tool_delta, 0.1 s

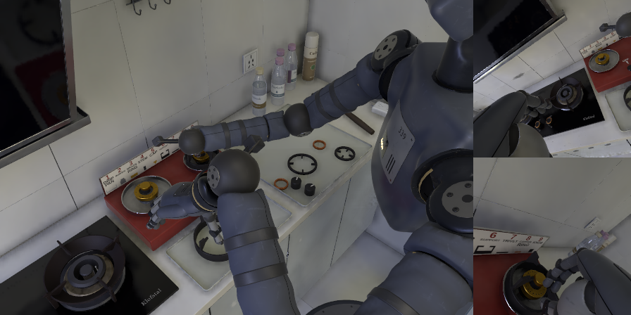R -147 862 985, 1 97 25, 4 -25 97, 14, tips 15 32 124, 23 61 125, 6 61 125, -10 40 66, -21 39 60. L -100 590 463, 0 100 0, 88 0 -48, 96, tips 15 12 123, 21 -106 124, 4 -106 125, -13 -107 122, -28 -104 102. Base. Camera 1026, -2 67 74, 100 3 0

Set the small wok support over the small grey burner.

R501500503500500500501t500500500i500500500m500500500r500500500l500500499 L500500500 B500500500
